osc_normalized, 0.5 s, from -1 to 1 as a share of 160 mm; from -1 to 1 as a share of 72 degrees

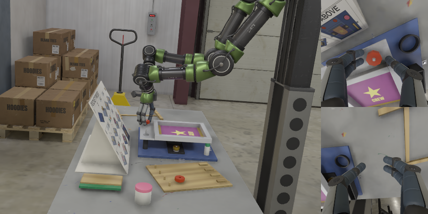R 559 -221 142, 0 0 -100, 0 -100 0, 40, tips 0 -29 145, 12 28 147, -12 28 146. L 562 40 94, 0 0 -100, -51 -86 0, 48, tips 0 33 145, 12 -32 147, -12 -32 146. Base. Camera 627 1722 587, -7 -97 -24, -100 5 8

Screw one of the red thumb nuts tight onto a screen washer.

[0.001, 0.002, 0.000, 0.000, 0.000, 0.000, 0.36, 0.000, 0.000, 0.000, 0.000, 0.000, 0.000, 0.000, 0.000, 0.000, -0.017, 0.004, 0.009, 0.000, 0.001, -0.171, 0.48, 0.000, -0.055, 0.001, 0.000, 0.054, 0.001, 0.000, 0.043, 0.000, 0.000, 0.000, 0.000]
